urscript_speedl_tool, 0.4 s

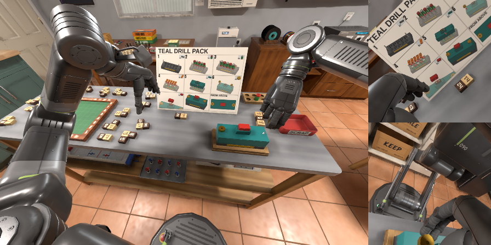R 281 307 278, 0 100 0, -53 0 -85, 17, tips 15 31 124, 24 61 125, 6 63 125, -10 43 56, -22 42 51. L -130 246 340, 0 100 -1, -31 0 -95, 96, tips 15 12 123, 21 -106 124, 4 -106 125, -13 -107 122, -28 -104 102. Base. Head 18 40. Camera 413, -3 73 68, 100 4 0

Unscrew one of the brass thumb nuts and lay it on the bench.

speedl(in_tool([0.071, 0.016, -0.004, -0.01, -0.01, 1.09]), a=5) # right
rq_move(251) # right
set_thumb([0.000, 0.000, 0.000]) # right
set_index([0.000, 0.000, 0.000]) # right
set_middle([0.000, 0.000, 0.000]) # right
set_ring([0.000, 0.000, 0.000]) # right
set_little([0.000, 0.000, 0.000]) # right
speedl(in_tool([0.001, 0.000, 0.000, 0.00, 0.00, 0.00]), a=5) # left
rq_move(0) # left
set_thumb([0.000, 0.000, 0.000]) # left
set_index([0.000, 0.000, 0.000]) # left
set_middle([0.000, 0.000, 0.000]) # left
set_ring([0.000, 0.000, 0.000]) # left
set_little([0.000, 0.000, 0.000]) # left
set_base([0.000, 0.000, 0.000])
set_head([0.00, 0.00])
